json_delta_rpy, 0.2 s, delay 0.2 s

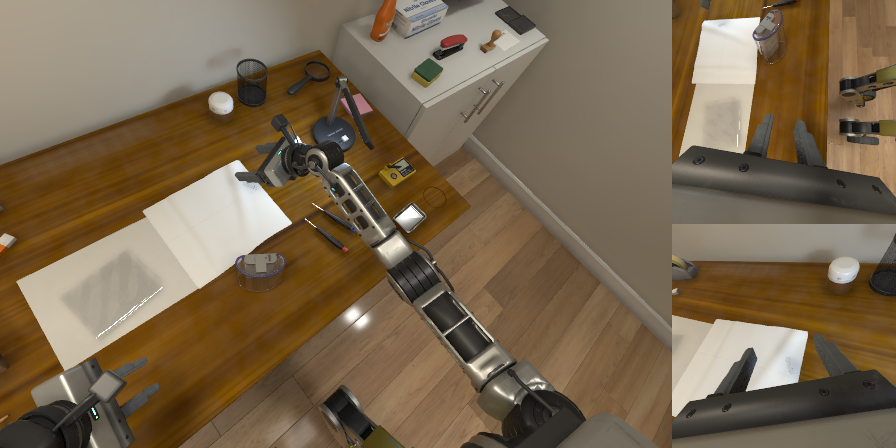R 749 -210 97, 69 34 -64, 44 -90 0, 80. L 461 168 187, 14 -55 -82, -97 10 -23, 30. Camera 340 73 780, 22 -44 -87, -63 -75 22

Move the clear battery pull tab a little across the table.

{"right": {"position": {"x": -0.1, "y": -0.2, "z": -18.5}}, "left": {"position": {"x": 0.0, "y": 0.1, "z": -18.0}}}
